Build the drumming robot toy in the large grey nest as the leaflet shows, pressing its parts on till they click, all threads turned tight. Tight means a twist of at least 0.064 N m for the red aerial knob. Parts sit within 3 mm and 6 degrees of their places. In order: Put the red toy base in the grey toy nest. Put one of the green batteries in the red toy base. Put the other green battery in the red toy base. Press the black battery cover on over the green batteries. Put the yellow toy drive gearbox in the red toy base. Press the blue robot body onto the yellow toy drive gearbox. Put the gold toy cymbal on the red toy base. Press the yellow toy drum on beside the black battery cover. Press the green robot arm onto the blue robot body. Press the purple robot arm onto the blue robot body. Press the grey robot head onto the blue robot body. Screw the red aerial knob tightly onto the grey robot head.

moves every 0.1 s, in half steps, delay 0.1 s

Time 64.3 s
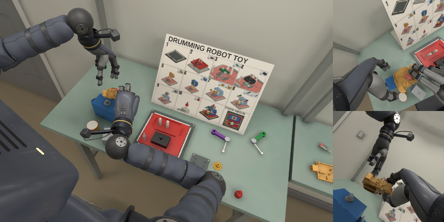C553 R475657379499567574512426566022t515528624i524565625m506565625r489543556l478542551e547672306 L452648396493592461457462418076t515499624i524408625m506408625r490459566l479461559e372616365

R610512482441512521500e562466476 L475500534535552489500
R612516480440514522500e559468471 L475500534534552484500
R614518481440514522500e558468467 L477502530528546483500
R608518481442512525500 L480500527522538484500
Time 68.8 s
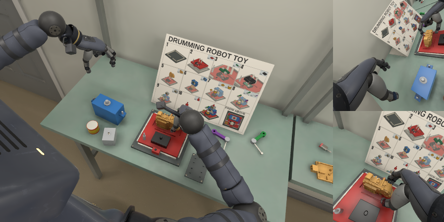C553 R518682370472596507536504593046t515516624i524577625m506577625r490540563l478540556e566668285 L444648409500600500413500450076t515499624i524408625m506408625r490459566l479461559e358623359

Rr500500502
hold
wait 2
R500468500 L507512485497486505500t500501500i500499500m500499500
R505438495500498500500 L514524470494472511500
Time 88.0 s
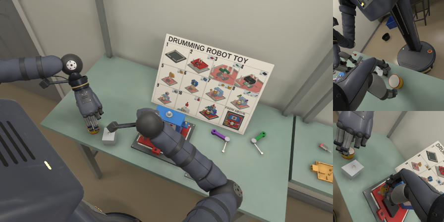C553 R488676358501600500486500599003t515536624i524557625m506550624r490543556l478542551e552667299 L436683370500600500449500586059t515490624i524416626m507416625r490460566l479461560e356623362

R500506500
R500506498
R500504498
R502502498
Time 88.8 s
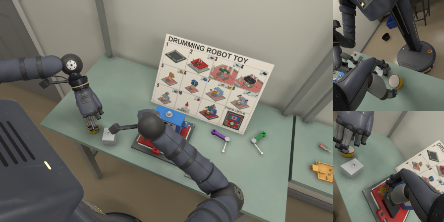C553 R488678358500600501485499599003t515536624i524557625m506550624r490543556l478542551e553668297 L436682370500600500449500586059t515490624i524416626m507416625r490460566l479461560e356623362

hold
hold
hold
R500508500
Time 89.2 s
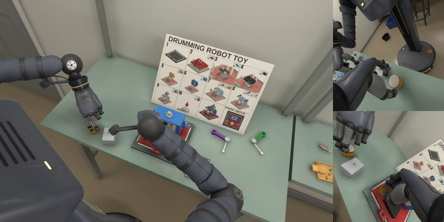C553 R488679358501600501485499599003t515536624i524557625m506550624r490543556l478542551e553669297 L436682370500600500449500586059t515490624i524416626m507416625r490460566l479461560e356623362

R500516500t502507498i498491497m500502501
R500516500
R500512500
hold
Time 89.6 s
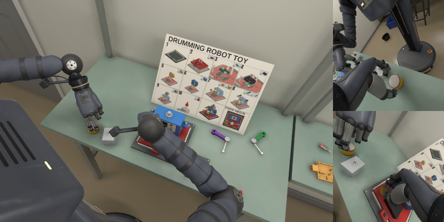C553 R488682358500600501485499599003t515536624i524557626m506550624r490543556l478542551e553670295 L436682370500600500449500586059t515490624i524416626m507416625r490460566l479461560e356623362

hold
hold
Rt501504499i499496498m500501500 L500518500
Rt499500500i500499500m500499500 L500534500
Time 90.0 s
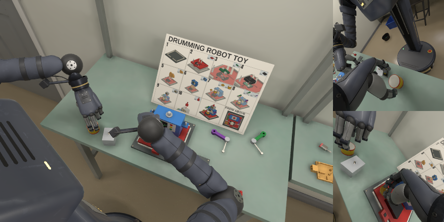C553 R488682358500600501485499599003t515536624i524557625m506550624r490543556l478542551e553670295 L436684370500600500449500586059t515490624i524416626m507416625r490460566l479461560e356623362

Rt500498500i500501500m500502500 L500538500
Rt500497500i500503500m500503500 L500532500t500496500i500504500m500504501e507506504
R500500500t500496500i500504500m500505501 L500526498t500495500m500505501
Rt500492500i500508500m500514501r500499502l500499501 L500518500t500495500i500505500
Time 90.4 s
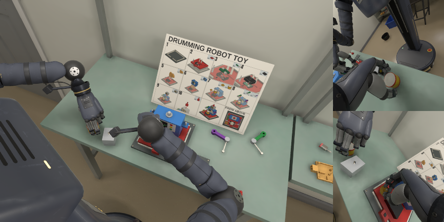C553 R488682358501600501485499599007t515533624i524559626m506551624r490543556l478542551e553670295 L435690370500600500449500586056t515489624i523417626m506418625r490460566l479461560e356625362

R500500500i500506500m500515501r500496504l501497503 L500510500t500496500i500505500m500505500
Rt500497500m501511500r500499505l500499504 Lt500496500i500505500m500506500
Rr500499503l501499503 Lt500496500i500505500m500506500
Rr500501505l501500506 Lt500496500i500505500m500506500
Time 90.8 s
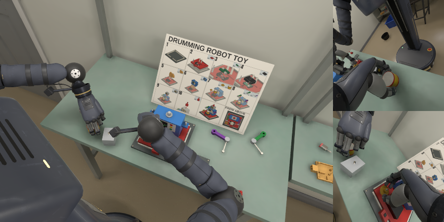C553 R488682358501600501485499599024t515527624i524566626m506566625r490541560l478540554e553670295 L436692370500600500449500586044t515483624i523423626m506424626r490460566l479461560e357626362

Lt500496500i500506500m500506500
Lt500501500i500506500m500501500
Rr500500502 Li500506500m500500499
Lt501489498i500504499m500506498r500500499l500500499
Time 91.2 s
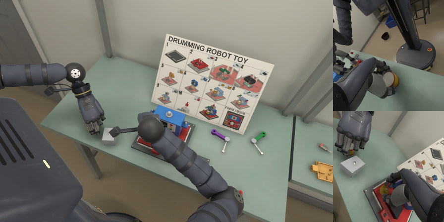C553 R488682358500600501485499599024t515527624i524566626m506566625r490541564l479539559e553670295 L436692370500600500449500586040t515483625i524429626m506428626r490460566l479461560e357626362

Rr500499501 Lt502477495i499508497m499511496r500500497l500500497
Rr500499501 Lt501479496i499506498m500509498l501500497
Lt501480496i499508498m500509497r500500497
Lt501479496i499509498m500510497r500500497l501499497
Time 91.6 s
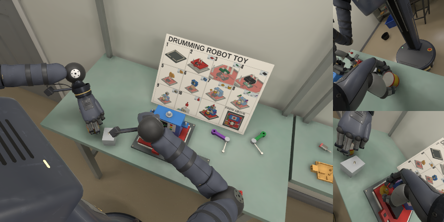C553 R488682358500600501485499599024t515527624i524566626m506566625r490541566l479539559e553670295 L436692370500600500449500586037t515481624i524429625m506429625r490460563l479461557e357626362

hold
Lr500500497
R502496498 L500494500t501479495r500500497l500500498
R516478491 L500466500
